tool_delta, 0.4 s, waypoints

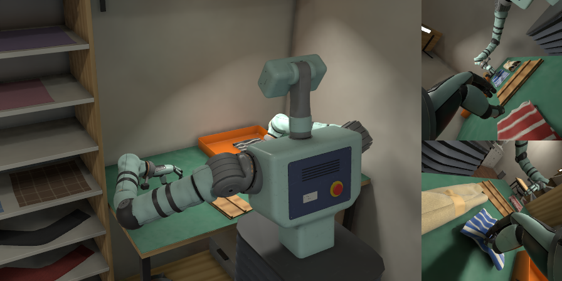R 233 972 1707, 0 100 0, -77 0 -64, 0, tips 14 36 102, 18 48 104, 4 48 104. L -108 922 1507, 42 88 23, -77 48 -43, 30, tips 13 -18 105, 18 -60 106, 4 -60 105. Base. Camera 1013, 1 44 90, 100 -2 0

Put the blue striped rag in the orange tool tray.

R480561380509502529500t500512495i499490496m500497499 L500500500t500500500i500500500m500500500 B500500500
